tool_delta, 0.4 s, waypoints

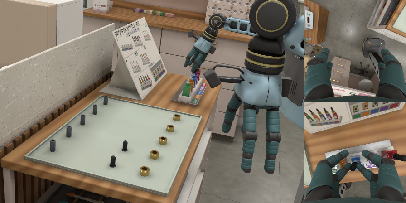R 225 473 1631, -36 93 7, 46 11 88, 29, tips 19 -22 131, 19 23 131, -19 9 132, -19 -16 134. L 192 297 583, 0 100 0, -6 0 100, 112, tips 19 66 131, 19 -66 131, -19 -66 131, -19 66 131. Base. Camera 1459, 4 38 93, 99 -10 0

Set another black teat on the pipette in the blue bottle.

R497501508i500500500m500484493r500507498 L500500500500500500500 B500500500
